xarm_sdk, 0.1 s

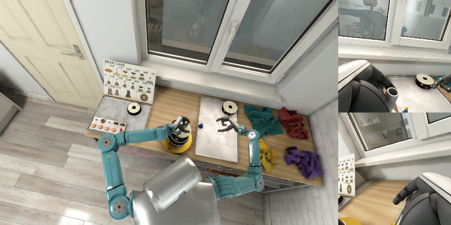R 473 -411 189, 13 86 -49, 99 -16 -1, 42, tips 15 8 125, 15 85 126, 6 44 74. L 457 -171 280, -18 -76 -63, -96 26 -4, 31, tips 15 -15 124, 15 -79 125, 6 -43 74. Base. Camera 39 93 1263, 47 -15 -87, -17 -98 7
right.set_servo_cartesian([473.2, -411.2, 188.7, -178.6, -60.9, 79.8])
right.set_gripper_position(369)
right.move_thumb(15.5, 7.7, 124.8)
right.move_index(15.2, 85.3, 125.6)
right.move_middle(6.1, 43.6, 74.5)
left.set_servo_cartesian([457.3, -171.4, 280.2, -176.4, -50.9, -108.1])
left.set_gripper_position(276)
left.move_thumb(15.4, -14.8, 124.2)
left.move_index(15.1, -78.8, 125.4)
left.move_middle(6.1, -43.2, 73.6)
base.move(0.0, 0.0, 0.0)

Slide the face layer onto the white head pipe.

right.set_servo_cartesian([473.7, -412.3, 188.0, -178.5, -61.0, 79.7])
right.set_gripper_position(372)
right.move_thumb(15.6, 7.5, 124.8)
right.move_index(15.2, 85.5, 125.6)
right.move_middle(6.1, 43.6, 74.6)
left.set_servo_cartesian([456.8, -175.5, 277.0, -176.9, -50.9, -108.1])
left.set_gripper_position(285)
left.move_thumb(15.3, -14.6, 125.0)
left.move_index(15.1, -78.4, 125.4)
left.move_middle(5.7, -44.6, 77.4)
base.move(-1.1, -5.6, 0.4)
